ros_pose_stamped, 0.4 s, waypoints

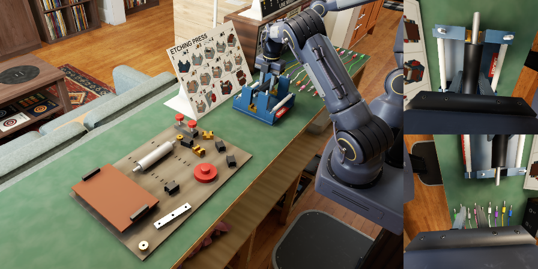R 421 -208 177, 0 0 -100, 100 3 0, 22. L 499 -47 107, 0 1 -100, -100 -1 0, 35. Base. Camera -17 993 773, 49 -60 -64, -77 -64 1
right_pose: {position: {x: 0.4209, y: -0.2083, z: 0.1770}, orientation: {x: -0.698, y: -0.716, z: -0.002, w: 0.001}}
right_gripper: {position: 0.0219}
left_pose: {position: {x: 0.4993, y: -0.0475, z: 0.1071}, orientation: {x: -0.712, y: 0.702, z: 0.003, w: 0.000}}
left_gripper: {position: 0.0354}
base: {forward: 0.0000, left: 0.0000, turn_left: 0.000}

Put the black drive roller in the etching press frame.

right_pose: {position: {x: 0.4210, y: -0.2084, z: 0.1769}, orientation: {x: -0.698, y: -0.716, z: -0.001, w: 0.001}}
left_pose: {position: {x: 0.4990, y: -0.0472, z: 0.0807}, orientation: {x: -0.712, y: 0.702, z: 0.003, w: 0.000}}
left_gripper: {position: 0.0255}
base: {forward: 0.0000, left: -0.0001, turn_left: 0.000}
